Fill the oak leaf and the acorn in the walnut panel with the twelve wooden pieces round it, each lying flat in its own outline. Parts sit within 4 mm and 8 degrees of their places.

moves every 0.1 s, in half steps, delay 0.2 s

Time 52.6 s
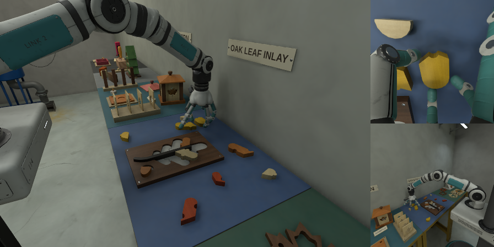C529 R519605451500600500587500451067t500458647i611464631m524533647r476533647l387463629e453496388

Rt500506500m497496500r504495500
Rt500502499m499499499r501498499
Rt500505498i501499499m497496498r503496498l501501501
Rt500508496i498501502m495494497r505493496l504502504
Rt500510496i494502505m495493497r506492496l506502505
Ri492503506r505493497l506502505
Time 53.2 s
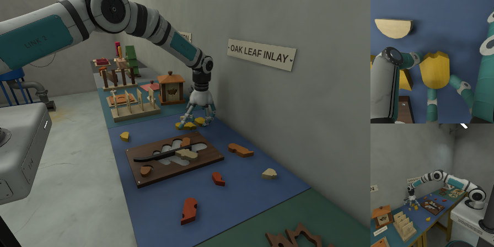C529 R519605451500600500587500451056t500464647i611464631m522529647r479529647l388464630e453496388

Ri493502506l506502505
Ri494502505l506502505
Ri494502504l506502505
R498496498m495494498l506502504
R498490498i498501501l503501502
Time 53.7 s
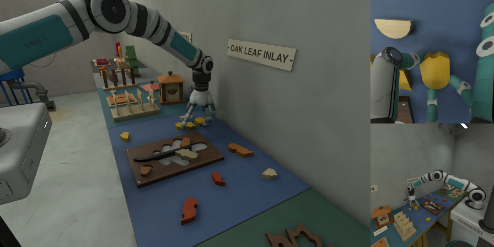C529 R519605451500600500587500451055t500465646i602467638m521529646r480528647l396466637e453496388

R500480498i496501502
R500470498i495502503l503501502
R500464496
R497462488500492500500i495501502
R497464476500482500500
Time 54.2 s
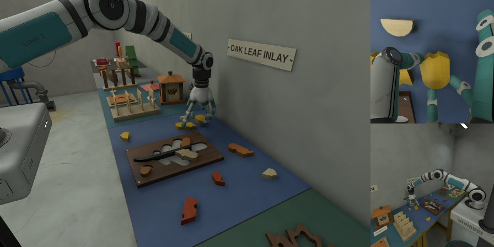C529 R519601451500600500587500451055t500465646i595469643m521529646r480528647l402468641e453495387

R496472458500468500500
R495480442500454500500i498501501
R494486424500440500500
R493490408500428502500
R491494402500420502500
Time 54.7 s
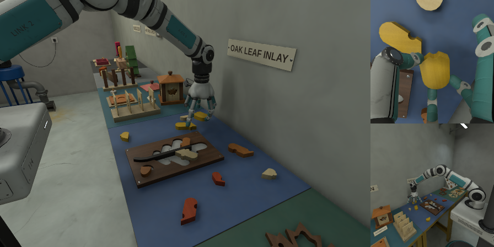C529 R519594443501600500596499473055t500465646i591470644m521529646r480528647l404469642e451484382

R493496402500420500500
R493496402500420500500
R493498404500422500500
R494504418498432500500
R495510434498446500500
